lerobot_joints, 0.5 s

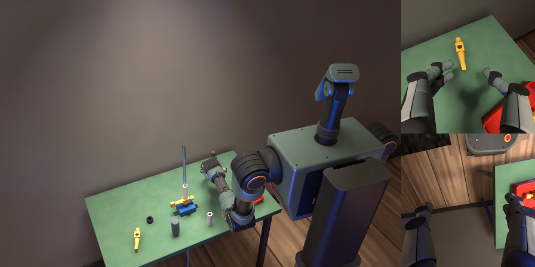R joints 0 -9 114 -10 -114 -94, 401 -202 154, 0 0 -100, 0 100 0, 126, tips 0 -75 146, 12 74 147, -12 74 147. L joints 7 -3 85 16 -54 60, 599 153 97, 61 -27 -75, -41 -91 0, 53, tips 0 36 145, 12 -34 147, -12 -34 146. Torso joints 735. Base. Camera -681 652 1422, 74 -25 -62, -32 -95 0
{"right_j1.pos": -0.1, "right_j2.pos": -9.4, "right_j3.pos": 114.2, "right_j4.pos": -10.3, "right_j5.pos": -113.8, "right_j6.pos": -94.2, "right_grip.pos": 100, "right_thumb_x.pos": 0.0, "right_thumb_y.pos": -74.9, "right_thumb_z.pos": 145.6, "right_index_x.pos": 11.5, "right_index_y.pos": 73.6, "right_index_z.pos": 146.7, "right_middle_x.pos": -11.5, "right_middle_y.pos": 73.6, "right_middle_z.pos": 146.7, "left_j1.pos": 7.0, "left_j2.pos": -3.3, "left_j3.pos": 85.1, "left_j4.pos": 16.0, "left_j5.pos": -54.4, "left_j6.pos": 60.4, "left_grip.pos": 42, "left_thumb_x.pos": 0.0, "left_thumb_y.pos": 35.6, "left_thumb_z.pos": 145.3, "left_index_x.pos": 11.5, "left_index_y.pos": -34.3, "left_index_z.pos": 146.9, "left_middle_x.pos": -11.5, "left_middle_y.pos": -34.1, "left_middle_z.pos": 146.4, "t1.pos": 735.4, "forward.pos": 0.0, "left.pos": 0.0, "turn_left.pos": 0.0}

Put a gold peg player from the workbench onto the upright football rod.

{"right_j1.pos": -0.3, "right_j2.pos": -9.5, "right_j3.pos": 114.4, "right_j4.pos": -10.4, "right_j5.pos": -113.8, "right_j6.pos": -94.3, "right_grip.pos": 100, "right_thumb_x.pos": 0.0, "right_thumb_y.pos": -74.9, "right_thumb_z.pos": 145.6, "right_index_x.pos": 11.5, "right_index_y.pos": 73.6, "right_index_z.pos": 146.8, "right_middle_x.pos": -11.5, "right_middle_y.pos": 73.6, "right_middle_z.pos": 146.8, "left_j1.pos": 17.4, "left_j2.pos": -7.4, "left_j3.pos": 64.1, "left_j4.pos": 0.1, "left_j5.pos": -40.2, "left_j6.pos": 79.1, "left_grip.pos": 42, "left_thumb_x.pos": 0.0, "left_thumb_y.pos": 35.7, "left_thumb_z.pos": 145.3, "left_index_x.pos": 11.5, "left_index_y.pos": -34.4, "left_index_z.pos": 146.9, "left_middle_x.pos": -11.5, "left_middle_y.pos": -34.2, "left_middle_z.pos": 146.2, "t1.pos": 735.4, "forward.pos": 0.0, "left.pos": 0.0, "turn_left.pos": 0.0}
